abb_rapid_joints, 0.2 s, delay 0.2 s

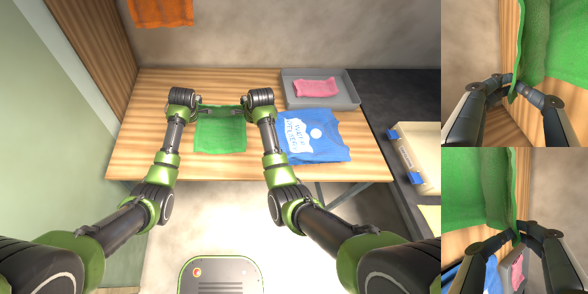R joints -10 26 80 0 -89 0, 765 -107 170, 83 14 -54, 53 9 84, 0, tips 0 -6 142, 12 7 144, -12 7 145. L joints -10 27 79 0 -88 0, 767 102 171, 83 -14 -53, -53 9 -85, 0, tips 0 5 142, 12 -8 145, -12 -7 144. Torso joints 668. Base. Head 0 57. Camera 105 0 860, 54 0 -84, 0 -100 0
T_ROB_R: MoveAbsJ [-9.5,26.4,80.0,-0.1,-88.6,-0.2], vmax, fine, tool0;
T_ROB_R: g_MoveTo 0.0;
T_ROB_R: Set_thumb [0.0,-5.6,142.0];
T_ROB_R: Set_index [11.5,7.4,144.2];
T_ROB_R: Set_middle [-11.5,7.1,144.8];
T_ROB_L: MoveAbsJ [-10.0,26.9,79.4,-0.1,-88.4,0.4], vmax, fine, tool0;
T_ROB_L: g_MoveTo 0.0;
T_ROB_L: Set_thumb [0.0,5.4,141.7];
T_ROB_L: Set_index [11.5,-8.1,144.6];
T_ROB_L: Set_middle [-11.5,-7.5,144.0];
Set_torso [667.7];
Set_base [0.0,0.0,0.0];
Set_head [0.1,57.4];

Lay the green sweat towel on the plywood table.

T_ROB_R: MoveAbsJ [-10.2,21.1,84.3,-0.2,-91.9,0.0], vmax, fine, tool0;
T_ROB_R: Set_thumb [0.0,8.8,134.5];
T_ROB_R: Set_index [11.5,-4.9,138.5];
T_ROB_R: Set_middle [-11.5,-6.2,138.7];
T_ROB_L: MoveAbsJ [-10.6,21.4,83.7,-0.2,-91.2,0.1], vmax, fine, tool0;
T_ROB_L: Set_thumb [0.0,-9.5,133.7];
T_ROB_L: Set_index [11.5,4.6,139.3];
T_ROB_L: Set_middle [-11.5,4.2,138.9];
Set_base [0.0,-0.1,0.0];
